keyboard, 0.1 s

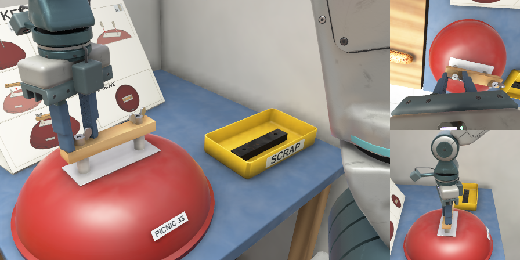R -159 259 435, 0 100 -1, 50 1 86, 35. Base. Camera 408, 1 49 87, 100 -2 0

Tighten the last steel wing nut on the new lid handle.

> x35
